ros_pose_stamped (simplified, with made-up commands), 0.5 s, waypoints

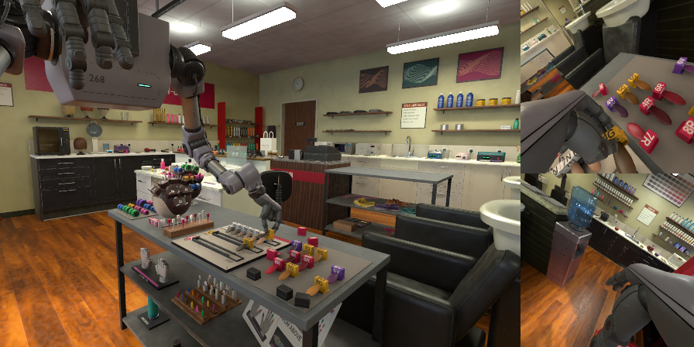R 541 -209 504, 6 12 -99, 100 3 7, 96, tips 15 -12 123, 26 105 124, 5 106 125, -16 106 122, -40 102 103. L 231 447 94, 6 -17 -98, -31 -94 14, 11, tips 15 -33 124, 21 -59 125, 5 -59 125, -12 -43 56, -28 -41 51. Base. Camera 891 -312 431, -68 72 -13, 73 69 1
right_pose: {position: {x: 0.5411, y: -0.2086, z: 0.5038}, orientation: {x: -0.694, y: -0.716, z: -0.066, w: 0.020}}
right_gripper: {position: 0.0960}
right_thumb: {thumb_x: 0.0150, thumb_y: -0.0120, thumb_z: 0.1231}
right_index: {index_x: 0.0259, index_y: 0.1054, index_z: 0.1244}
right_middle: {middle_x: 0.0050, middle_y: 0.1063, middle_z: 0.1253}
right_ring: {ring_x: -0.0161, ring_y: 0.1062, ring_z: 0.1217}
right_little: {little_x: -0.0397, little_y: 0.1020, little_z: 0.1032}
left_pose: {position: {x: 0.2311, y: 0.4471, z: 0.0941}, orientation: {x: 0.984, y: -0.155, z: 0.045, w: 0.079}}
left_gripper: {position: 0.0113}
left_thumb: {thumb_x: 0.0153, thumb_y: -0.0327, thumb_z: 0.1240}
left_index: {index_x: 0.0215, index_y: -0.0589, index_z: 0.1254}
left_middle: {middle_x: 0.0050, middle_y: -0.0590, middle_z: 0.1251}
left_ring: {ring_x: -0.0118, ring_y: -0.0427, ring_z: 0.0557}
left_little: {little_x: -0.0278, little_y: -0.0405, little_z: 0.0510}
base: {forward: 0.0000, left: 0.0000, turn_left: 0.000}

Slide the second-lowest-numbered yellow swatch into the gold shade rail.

right_pose: {position: {x: 0.5410, y: -0.2089, z: 0.5038}, orientation: {x: -0.694, y: -0.716, z: -0.066, w: 0.019}}
left_pose: {position: {x: 0.1944, y: 0.4163, z: 0.0629}, orientation: {x: 0.992, y: -0.030, z: 0.066, w: 0.099}}
left_gripper: {position: 0.0000}
left_thumb: {thumb_x: 0.0178, thumb_y: -0.0517, thumb_z: 0.1171}
left_index: {index_x: 0.0205, index_y: -0.0479, index_z: 0.1213}
left_middle: {middle_x: 0.0050, middle_y: -0.0510, middle_z: 0.1214}
left_ring: {ring_x: -0.0117, ring_y: -0.0428, ring_z: 0.0556}
left_little: {little_x: -0.0274, little_y: -0.0398, little_z: 0.0515}
